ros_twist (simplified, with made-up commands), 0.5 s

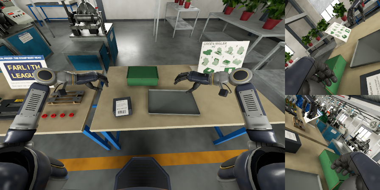R 503 -231 982, 21 36 -91, 46 78 42, 73, tips 15 3 125, 21 91 126, 4 91 125, -13 92 122, -27 89 109. L 503 230 982, 21 -37 -91, -45 78 -42, 27, tips 15 -26 124, 21 -68 125, 4 -68 125, -13 -69 122, -27 -70 109. Base. Head 0 50. Camera 110 0 1379, 64 0 -77, 0 -100 0

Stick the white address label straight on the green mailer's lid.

right_twist: {linear: {x: -0.001, y: 0.000, z: 0.000}, angular: {x: 0.00, y: 0.00, z: 0.00}}
right_gripper: {position: 0.073}
right_thumb: {thumb_x: 0.000, thumb_y: 0.000, thumb_z: 0.000}
right_index: {index_x: 0.000, index_y: 0.000, index_z: 0.000}
right_middle: {middle_x: 0.000, middle_y: 0.000, middle_z: 0.000}
right_ring: {ring_x: 0.000, ring_y: 0.000, ring_z: 0.000}
right_little: {little_x: 0.000, little_y: 0.000, little_z: 0.000}
left_twist: {linear: {x: -0.180, y: -0.014, z: -0.145}, angular: {x: -0.90, y: -0.32, z: -0.50}}
left_gripper: {position: 0.027}
left_thumb: {thumb_x: 0.000, thumb_y: 0.000, thumb_z: 0.000}
left_index: {index_x: 0.000, index_y: 0.000, index_z: 0.000}
left_middle: {middle_x: 0.000, middle_y: 0.000, middle_z: 0.000}
left_ring: {ring_x: 0.000, ring_y: 0.000, ring_z: 0.000}
left_little: {little_x: 0.000, little_y: 0.000, little_z: 0.000}
cmd_vel: {linear: {x: -0.001, y: 0.000}, angular: {z: 0.000}}
head: {pan: 0.00, tilt: 0.00}
